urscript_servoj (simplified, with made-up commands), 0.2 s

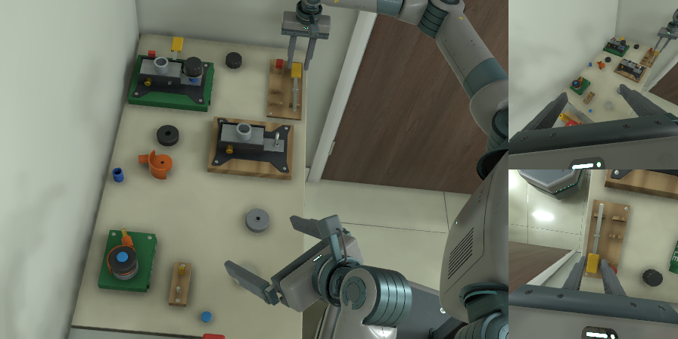R joints 74 65 -70 84 -93 95 -87, 602 -527 826, -2 7 -100, 97 26 0, 38. L joints 99 61 -45 132 -81 91 42, 493 235 1193, 62 -39 -68, -54 -84 0, 128. Torso joints 592. Base. Camera 451 649 2049, 11 -54 -84, -94 -32 8
right: servoj([1.2981, 1.1367, -1.2243, 1.4681, -1.6230, 1.6501, -1.5204])
right: rq_move(180)
left: servoj([1.7343, 1.0706, -0.7784, 2.2989, -1.4218, 1.5802, 0.7365])
left: rq_move(0)
set_torso([0.592])
set_base([0.000, 0.000, 0.0000])

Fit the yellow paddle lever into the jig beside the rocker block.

right: servoj([1.2519, 1.1308, -1.2344, 1.4628, -1.6382, 1.5955, -1.5234])
